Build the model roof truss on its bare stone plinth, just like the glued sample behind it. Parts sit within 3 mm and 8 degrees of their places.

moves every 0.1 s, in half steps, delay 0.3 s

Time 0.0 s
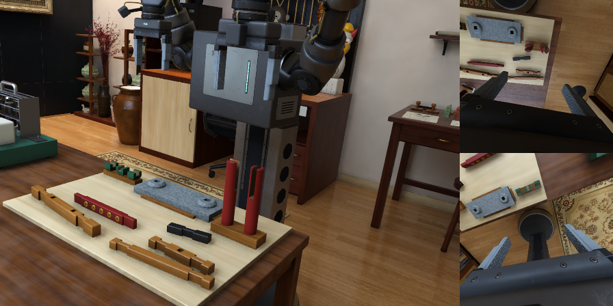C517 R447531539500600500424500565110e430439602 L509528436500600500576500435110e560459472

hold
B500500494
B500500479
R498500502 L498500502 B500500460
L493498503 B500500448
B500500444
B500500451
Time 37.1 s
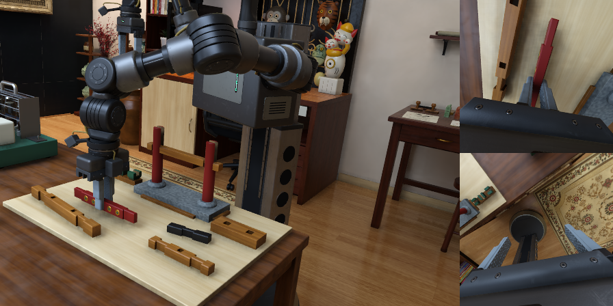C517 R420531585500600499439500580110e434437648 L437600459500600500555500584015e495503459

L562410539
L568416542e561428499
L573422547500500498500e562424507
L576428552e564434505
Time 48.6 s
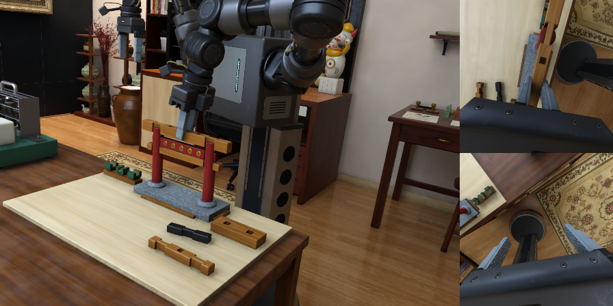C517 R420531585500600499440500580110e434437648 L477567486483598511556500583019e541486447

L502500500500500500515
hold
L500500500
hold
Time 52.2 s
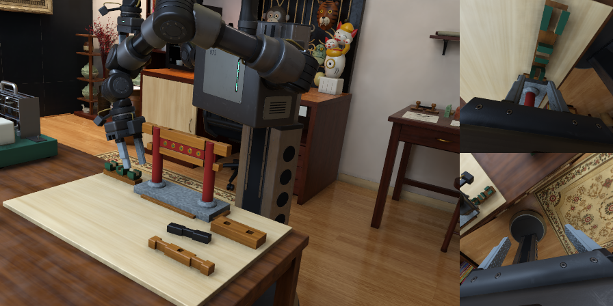C517 R420531585500600499440500580110e434437648 L443597510529594480556500583044e467496498

hold
L500498500500500500460
L500500500500500500460
L500500500500500500460
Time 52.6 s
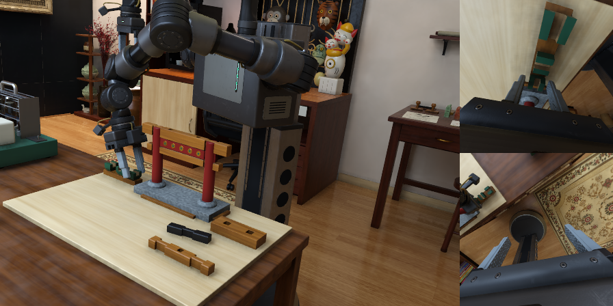C517 R420531585500600499440500580110e434437648 L443603510529594480556500583044e465500498

L502500500500500500461
hold
hold
hold
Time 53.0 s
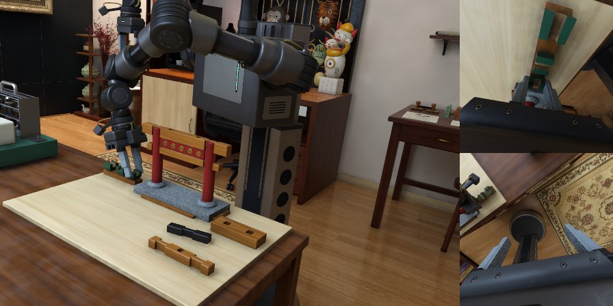C517 R420531585500600499440500580110e434437648 L443603510529594480556500583029e465500498

hold
L500474500
L500446500
L500416500
L500396500
L500386500e531414518
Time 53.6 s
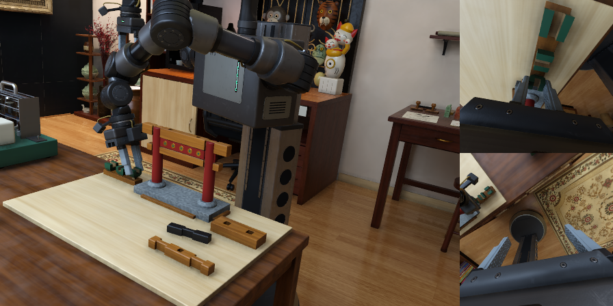C517 R420531585500600499440500580110e434437648 L443598510529594480556500583029e467496498

L500384500e535406531
L502390500e536412539
L506400499e537426531
L525414484
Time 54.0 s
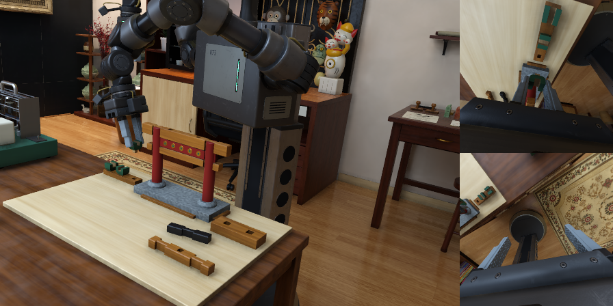C517 R420531585500600499440500580110e434437648 L443575509529594480556500583029e473479501

L549428466
L574450448
L588466438
L595478435
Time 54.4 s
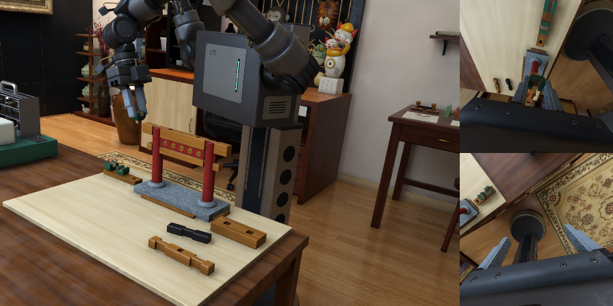C517 R420531585500600499440501580110e434437648 L446558508529594480556501583029e480468504

L595486435
L595494435e584482438
L592500437e583486443
L583506443
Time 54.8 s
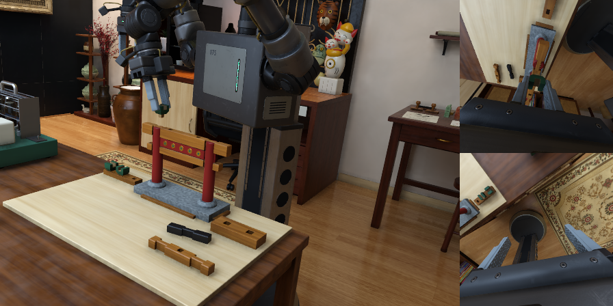C517 R420531585500600499439501580110e434437648 L464552495528594480556500583029e496459491

L569508453
L548510468
L527510482
L512508492
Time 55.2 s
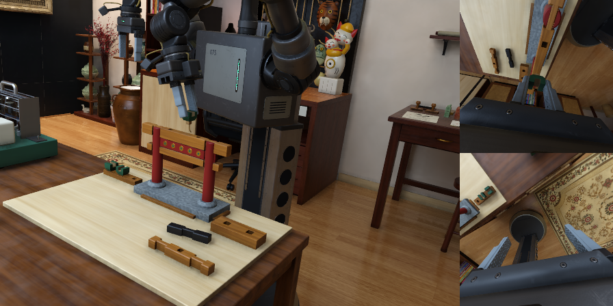C517 R420531585500600499440501580110e434437648 L482552483529594480556500583029e513457478

hold
L500502500
L500502500
L500502500
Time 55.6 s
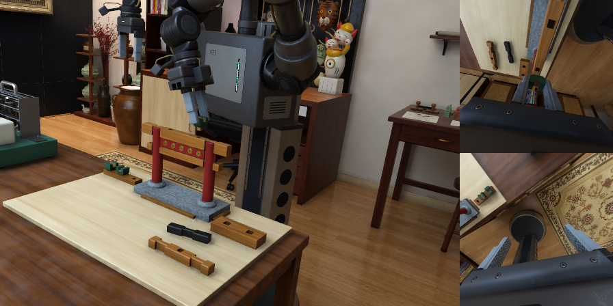C517 R420531585500600499440501580110e434437648 L488554479529594480556500583029e519458473

hold
hold
L498510502
L498520502
L498522502
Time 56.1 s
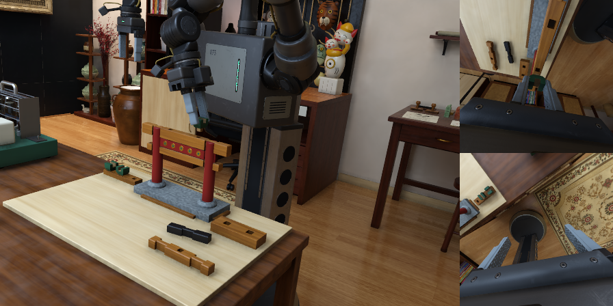C517 R420531585500600499439500580110e434437648 L488554479529594480556500583029e518458473

L500516500
L500516500
L502516500
L500512500
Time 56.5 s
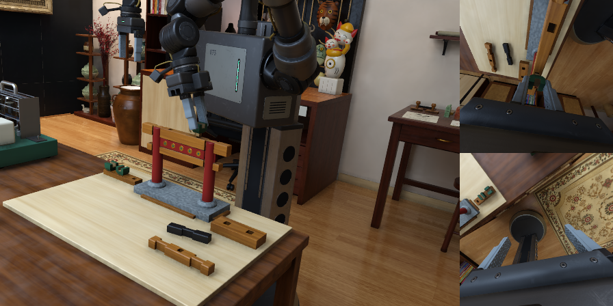C517 R420531585500600499439500580110e434437648 L487558479529594480556500583029e517460472

hold
hold
hold
L502500500500498500515
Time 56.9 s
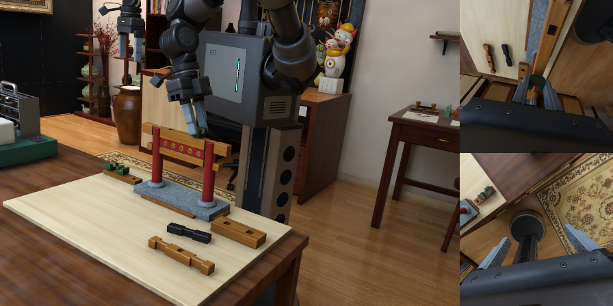C517 R420531585500600499439500580110e434437648 L487560479529594480556500583029e515462471

hold
L500500500500500500500
hold
L500496500
L500480500
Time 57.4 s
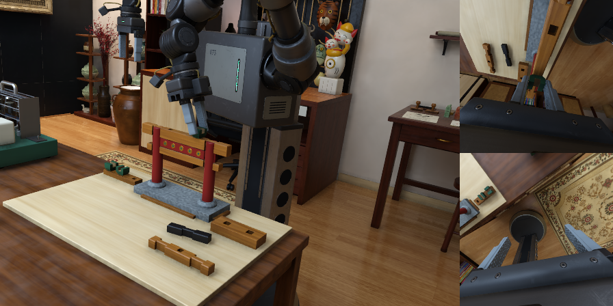C517 R420531585500600499440500580110e434437648 L487560479529594480555500583039e515462471

L495464503
L475460518502500502500e501474527
L451470534505500507500e482482531
L426484550507500509500e462492534
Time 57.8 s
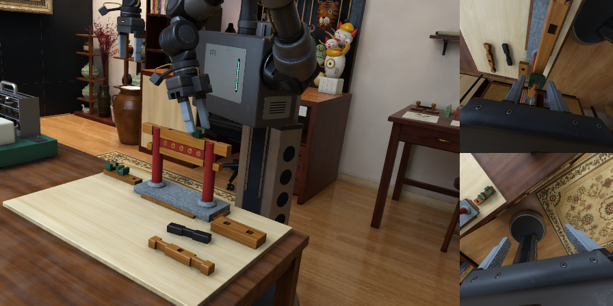C517 R420531585500600499440500580110e434437648 L487558479529594480556500583044e516461472

L413494558507500509500
L408506561507500509500
L410512561507500509500
L410520563506500511500
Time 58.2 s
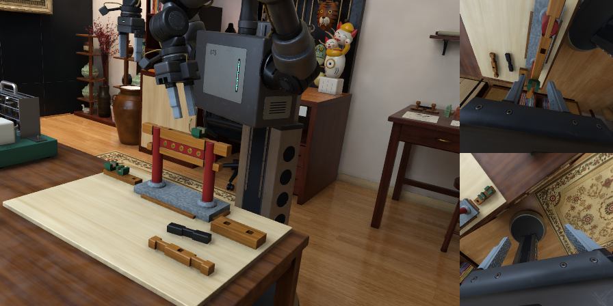C517 R420531585500600499440500580110e434437648 L476553487525595483556500583044e513458477

L410526561506500511500
L412532560508500512500
L413540558508500512500
L415548556506500511500e440540532
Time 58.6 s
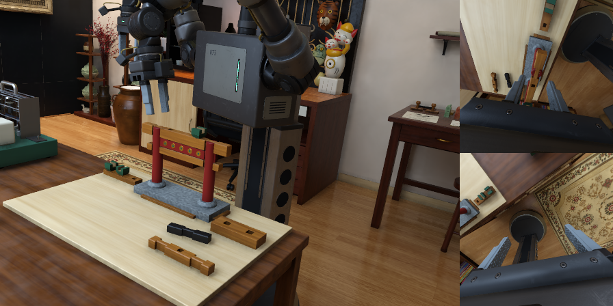C517 R420531585500600499439500580110e434437648 L457555500518597487555500583044e499461485

L419556555506502511500e441544534
L426564550506500511500
L434574543508500512500
L443584535508500512500
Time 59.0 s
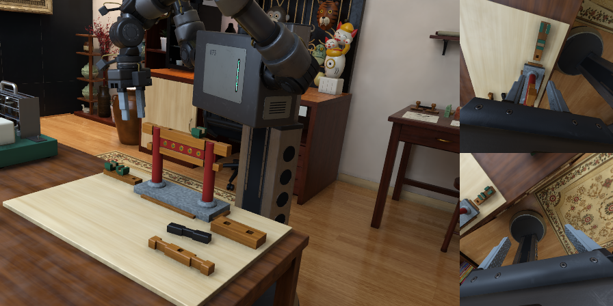C517 R420531585500600499439500580110e434437648 L439564512511599492556500583044e486469491

L457590527506500511500
L470584519505500509500
L482570511505500509500
L493552505
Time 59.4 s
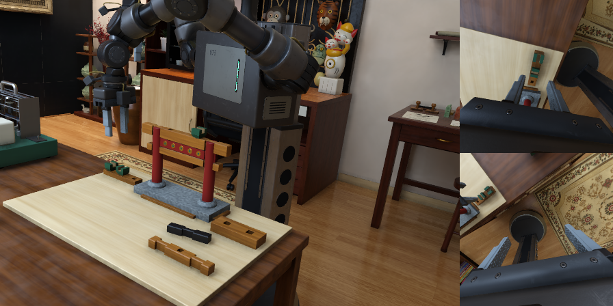C517 R420531585500600499440500580110e434437648 L426580521505600498556499583044e475481496

L500532500
L500516500
hold
L500502500
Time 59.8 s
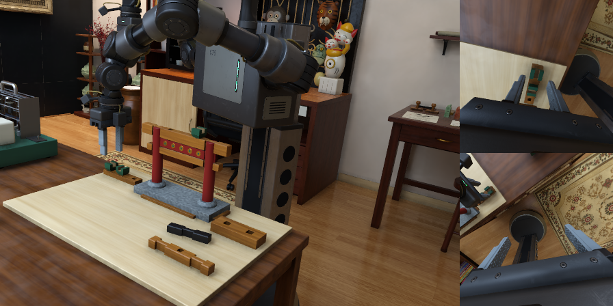C517 R420531585500600499440500580110e434437648 L423593523500600500556500583044e470492495

hold
hold
L500518502
L497538504
L497546504
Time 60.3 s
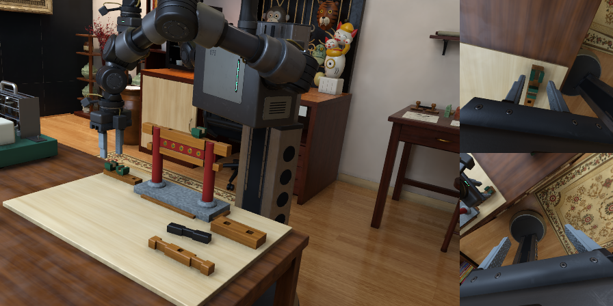C517 R420531585500600499440500580110e434437648 L423594523500600500556500583044e469494494

L498538500
L502522498
hold
hold
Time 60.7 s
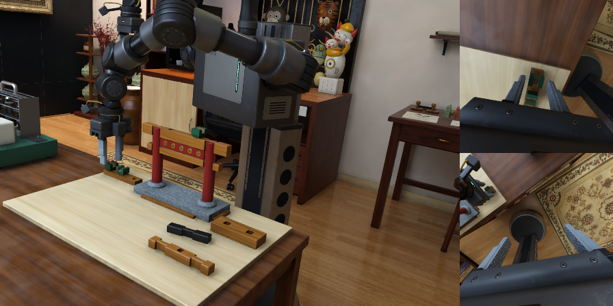C517 R420531585500600499440500580110e434437648 L422600523500600500556500583044e468498495

L500498500500500500460
L498500500500500500460
L500500500500500500460
hold
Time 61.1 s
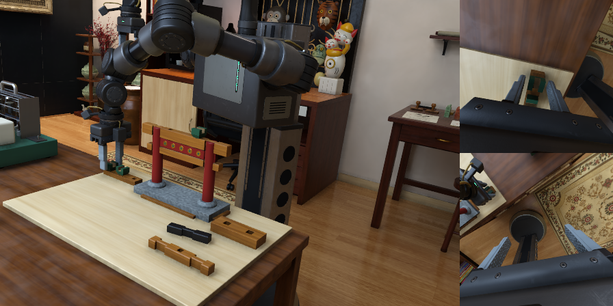C517 R420531585500600499439500580110e434437648 L422603523500600500556500583044e467500495

hold
L500500500
L500500500500500500470
hold
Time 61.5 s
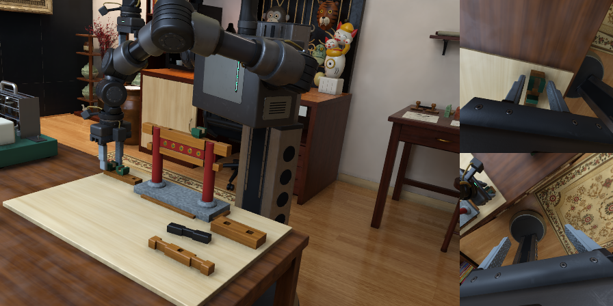C517 R420531585500600499440500580110e434437648 L422603523500600500556500583037e467500495

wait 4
L500478500
L500452500
L500422500
L500406500e523432506
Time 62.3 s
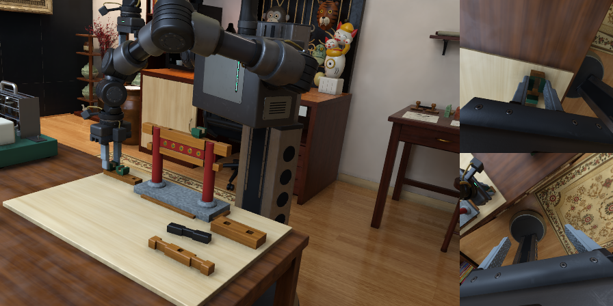C517 R420531585500600499440500580110e434437648 L422603523500600500556500583029e467500495

L502394498e529422509
L507394495
L523400486
L541410473
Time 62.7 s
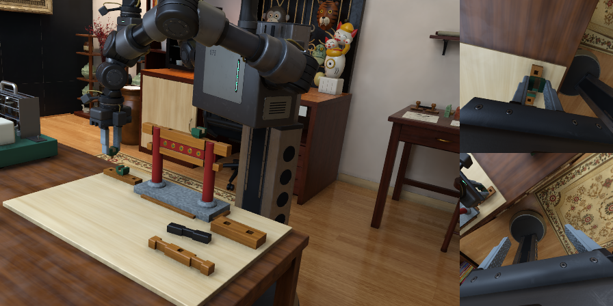C517 R420531585500600499440500580110e434437648 L422586523500600500556500583029e472486495

L558420459
L569432451
L576444448
L581452445
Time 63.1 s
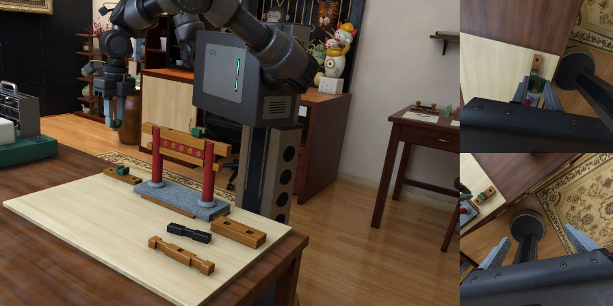C517 R420531585500600499440501580110e434437648 L427569520500600500556500583029e479476493

L583462443e588466448
L585470442
L588478440
L585486442
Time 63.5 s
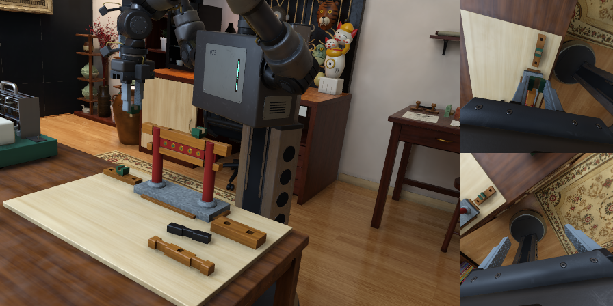C517 R420531585500600499440501580110e434437648 L444555509499600500556501583029e500464479

L572500450
L556512459
L537518474
L518516489
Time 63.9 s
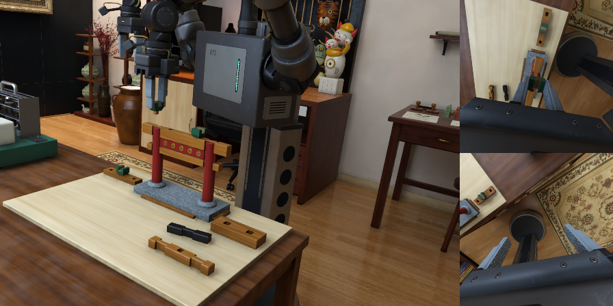C517 R420531585500600499439501580110e434437648 L461551497499600500556500583029e518463469

L507510497500500500500
L502506500
L500504500
L500504500
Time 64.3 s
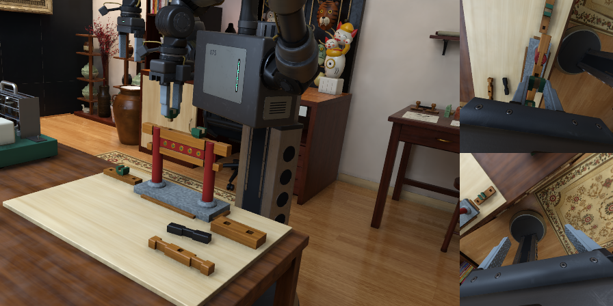C517 R420531585500600499440500580110e434437648 L468554492500600500556500583029e522465466

hold
L500500500
hold
hold
